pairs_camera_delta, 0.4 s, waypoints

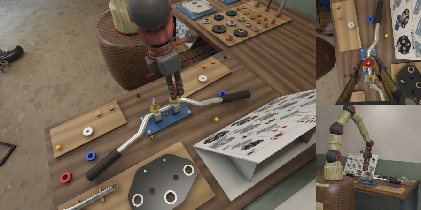R 52 -55 552, 25 48 84, 42 73 -54, 31. Camera 1422, -7 -57 -82

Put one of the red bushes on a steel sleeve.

position x=+1 y=+4 z=+5 grip=-31
